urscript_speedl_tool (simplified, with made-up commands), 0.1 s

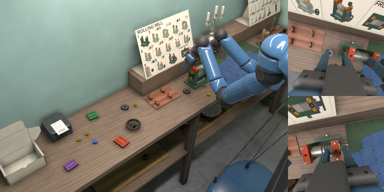R 403 1074 1543, -20 95 23, 76 0 64, 42. L 276 1050 1437, -20 94 28, 75 -4 66, 42. Base. Camera 1224, 1 67 74, 100 -1 0

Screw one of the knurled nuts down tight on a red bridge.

right: speedl(in_tool([-0.031, 0.068, -0.090, 0.01, 0.18, -0.17]), a=5)
right: rq_move(141)
left: speedl(in_tool([-0.031, -0.054, 0.065, 0.06, -0.20, -0.55]), a=5)
left: rq_move(141)
set_base([0.000, 0.000, 0.00])
